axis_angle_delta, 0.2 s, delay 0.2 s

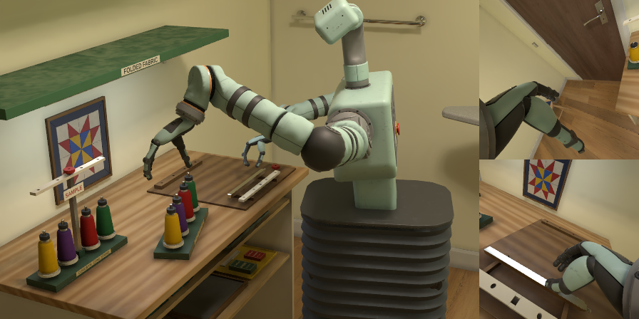R 404 -354 81, 11 41 -90, 96 -27 0, 25, tips 12 21 105, 18 58 105, 4 58 105. L 409 521 395, 0 0 -100, -71 -71 0, 81, tips 13 10 103, 18 -89 104, 3 -90 105. Base. Camera -63 1917 948, 21 -92 -34, -98 -21 -3

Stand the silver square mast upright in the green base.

right position: 0.0 0.2 -0.3; rotation: -0.06 0.92 -0.39 0.2; thumb: 0.0 0.0 0.0; index: 0.0 0.0 0.0; middle: 0.0 0.0 0.1
left position: 0.0 0.0 0.0; rotation: -0.62 0.78 0.09 0.1
base: 0.0 0.0 0.0
